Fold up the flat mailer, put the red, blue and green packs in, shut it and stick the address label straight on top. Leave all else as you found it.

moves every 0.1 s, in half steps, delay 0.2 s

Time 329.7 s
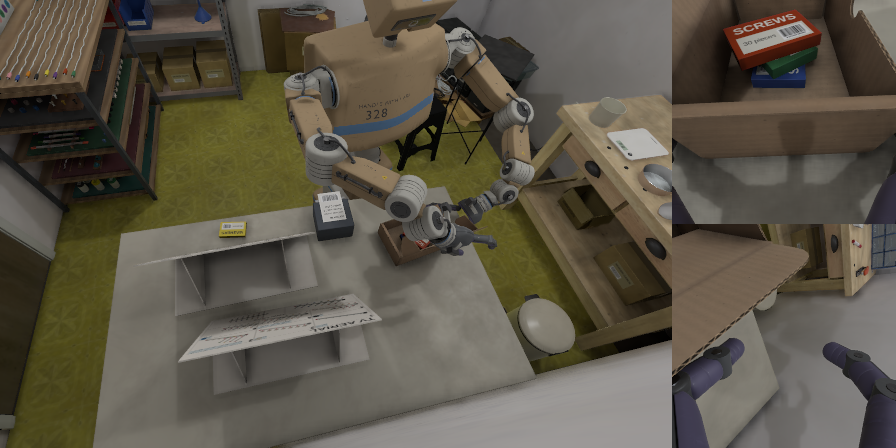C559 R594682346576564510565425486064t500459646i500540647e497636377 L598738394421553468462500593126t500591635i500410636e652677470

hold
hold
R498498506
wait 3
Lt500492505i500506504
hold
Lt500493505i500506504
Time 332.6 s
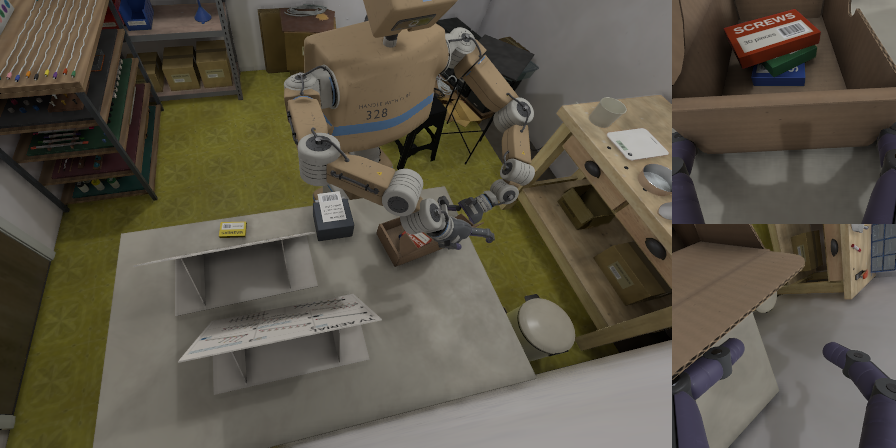C559 R592679350576564510565425487064t500459646i500540647e492636376 L598738394421553469463500593126t500577644i500429646e652677469

R478488571508500503500e472494500
R480490571508500503500
R482498571508498503500
R486506573510498505500
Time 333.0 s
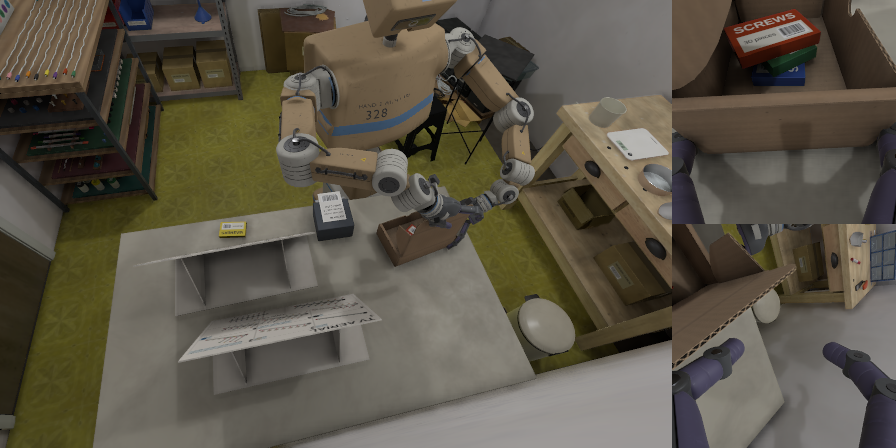C559 R586676366575565513566427484064t500459646i500540647e480635375 L598738394421553469463500593126t500577644i500429646e652677469

R490514571510500505500
R493520570508500503500
R493526568506498502500t500499500
R491532565506498502500
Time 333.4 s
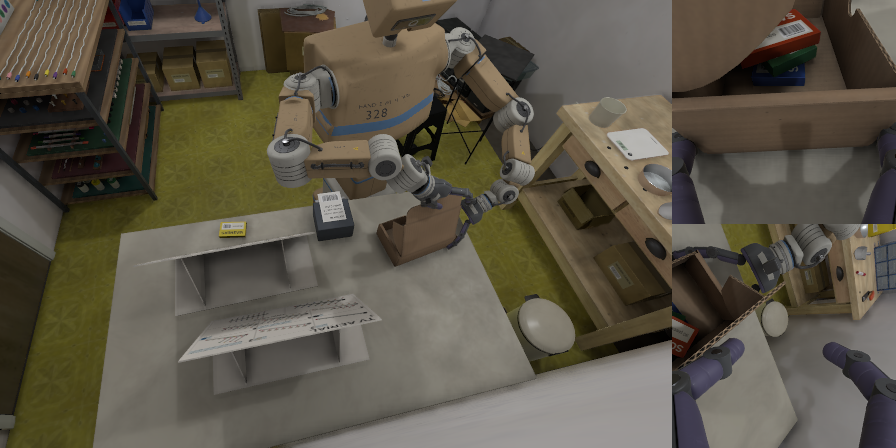C559 R584678382573566517568430480064t500459646i500540647e477638375 L598738394421553469463500593126t500577644i500429646e652677469

R491536562
R491540558
R490544553
R488546545500500498500e498528496
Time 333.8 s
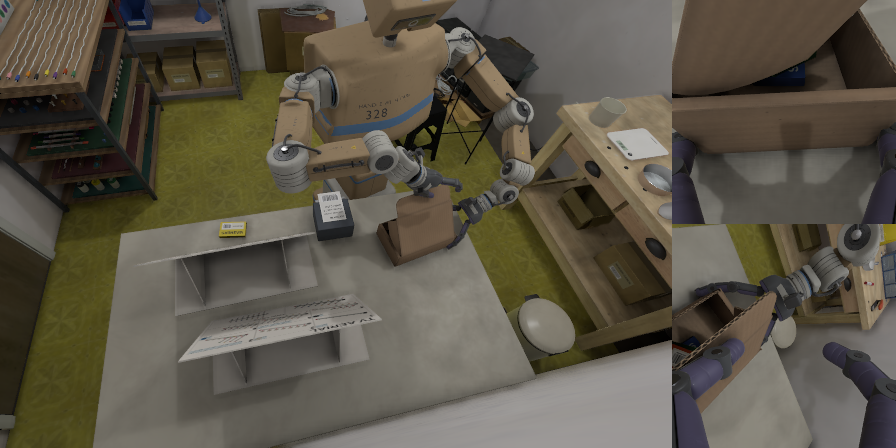C559 R582686395572566519569431478064t500459646i500540647e477643374 L598738394421553469463500593126t500577644i500429646e652677469

R487546537498500498500e494526500
R485546533 Lt500474507i500542506
R488548529
R490552525
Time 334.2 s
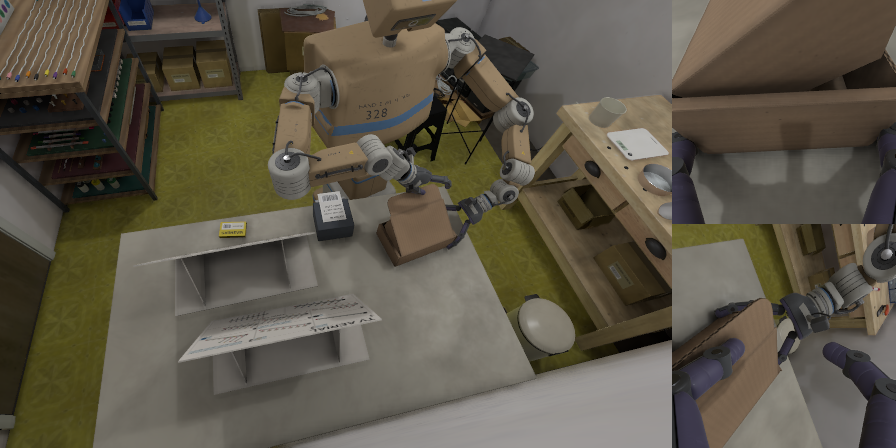C559 R580695403573566519569430478064t500460646i500540647e477648374 L598738394421553469463500593126t500577644i500429646e652677469

R490554521t500498501
R493554515498500500500
R493554511
R495546510
